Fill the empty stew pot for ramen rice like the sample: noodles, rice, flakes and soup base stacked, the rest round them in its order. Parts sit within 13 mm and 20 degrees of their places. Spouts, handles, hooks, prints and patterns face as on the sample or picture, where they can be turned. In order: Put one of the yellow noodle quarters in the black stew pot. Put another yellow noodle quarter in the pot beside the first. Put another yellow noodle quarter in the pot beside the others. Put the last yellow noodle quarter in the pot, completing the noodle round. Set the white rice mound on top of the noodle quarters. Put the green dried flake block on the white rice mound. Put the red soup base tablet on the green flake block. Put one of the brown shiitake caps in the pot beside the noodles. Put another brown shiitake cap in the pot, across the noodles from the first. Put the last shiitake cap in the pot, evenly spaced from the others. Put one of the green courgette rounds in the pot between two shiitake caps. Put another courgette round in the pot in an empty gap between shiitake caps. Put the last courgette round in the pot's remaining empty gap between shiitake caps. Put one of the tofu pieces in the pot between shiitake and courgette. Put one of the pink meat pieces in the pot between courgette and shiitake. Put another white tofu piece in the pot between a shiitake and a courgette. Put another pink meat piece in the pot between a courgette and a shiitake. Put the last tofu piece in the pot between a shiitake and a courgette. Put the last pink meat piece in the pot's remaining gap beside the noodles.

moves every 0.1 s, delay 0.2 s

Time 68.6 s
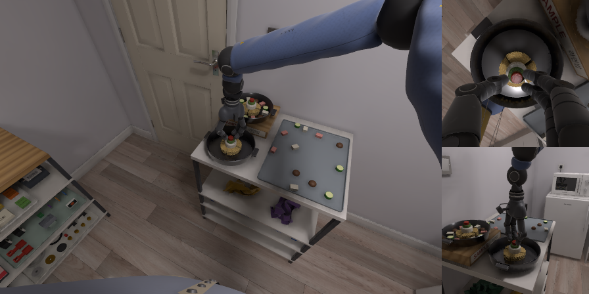C548 R512659410500600500593500536026t500475677i515524678m485524678e586522348

R529493485500518500500
R525495486500519500500
R518497489499517500500
R510498493499511499500
R503499497
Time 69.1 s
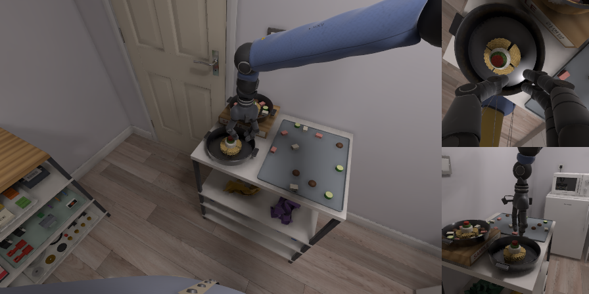C548 R524656404499600500600501507026t500475677i515524678m485524678e601521343

hold
R499499499500500500500
hold
Rt500496501i500503501m500503501
Rt500480506i500519505m500519505
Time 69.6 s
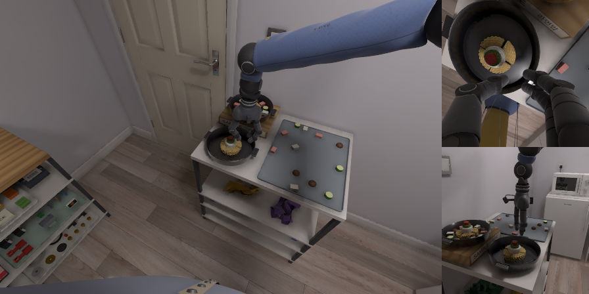C548 R526656403500600499600500503026t500475677i515524678m485524678e602521343

Rt500460506i500543505m500540505
Rt500445500i500551501m500556500
Rt500456495i500546495m500543496
Rt500473494i500528494m500528494
Rt500488496
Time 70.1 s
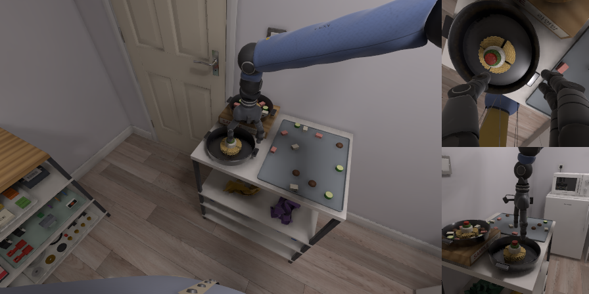C548 R526656403500600499600500503135t500420681i515577682m485578682e602521343

Rm500506498
hold
R500499499t500508499i500492499m500493499
R502499498500501500500t500512500i500488500m500489500
R504498497500502500500t500511499i500489499m500489499
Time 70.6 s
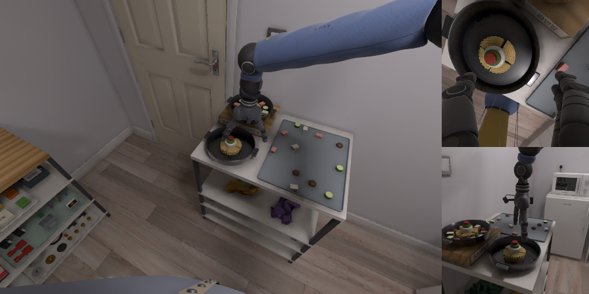C548 R526656403500600499600500503152t500410677i515588678m485588679e602521343

R505498496500502500500t500509500i500489500m500489500
R507498495500502500500t500507500i500488500m500489500
R508499494500503500500t500506500i500488500m500489500
R510499493500503499500t500506500i500488500m500489500
R512500492500503499500t500507500i500488500m500489500
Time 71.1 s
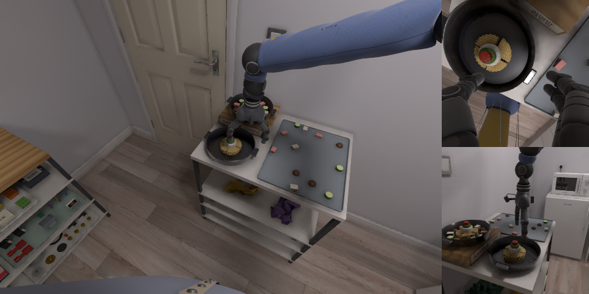C548 R530656401500600500600500499119t500426677i515567678m485569678e607521341

R514501492500503500500t500507500i500488500m500489500
R515502491500503500500t500508499i500488500m500489500
R517502490500503500500t500509500i500488497m500488500
R517503489500502500500t500509499i500488491m500488495
R519504490500503500500t500510500i500487486m500488490
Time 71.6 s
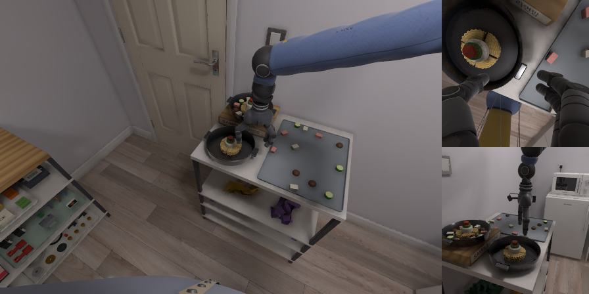C548 R537657397500600500600500493090t500438677i515549677m485552678e614521338

R519504489500503500500t500510500i500488486m500487483
R519504489500503500500t500510497i500489491m500489487
R518504489500503500500t500512490i500497496m500491492
R519505489499503499500t500512486i500498499m500497498e515502492
R519505489499502499500t500512486i500498500m500497500e514502492
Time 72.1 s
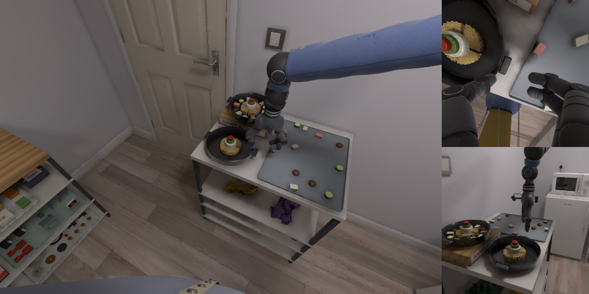C548 R548660391500600500599500488054t500455673i515531661m485532661e625523333

R519505489500502500500t500510491m500498500e517503490
R519506489500503500500t500504500i500498499
R519506490500503500500t500497505i500497499m500497499
R519506489500503500500t500498500i500499500m500499500
R519506489500503499500t500501496
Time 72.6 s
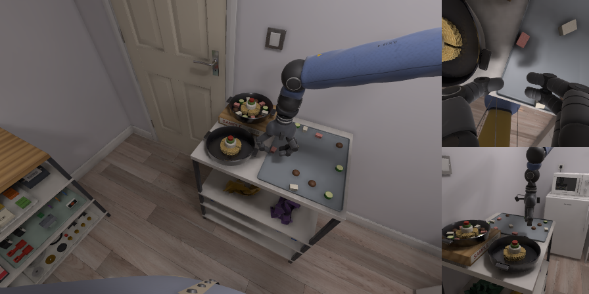C548 R559664386500600499599500483039t500466662i515528660m485528660e633524327

R519506489500503499500t500503496i500501500m500501500
R518506489500503500500
R519505489500503500500t500503500
R518505489500502500500
R517505490500502500500
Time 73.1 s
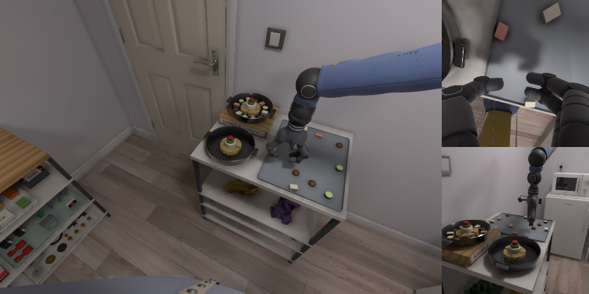C548 R569667380500600500598500478038t500468659i515528660m485528660e642526321

R515504491500503500500
R513503492500503499500e510503492
R511503492500503499500e507501494
R511502493500503500500
R510501494500503500500
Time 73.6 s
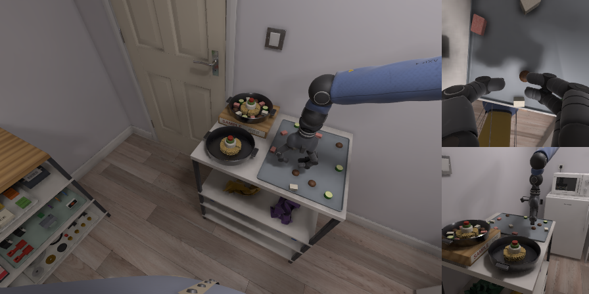C548 R577670376500600500596500473036t500470659i515528660m485529660e648528316

R508500495500503500500
R506500496
R504500497500502500500
R502499497
hold
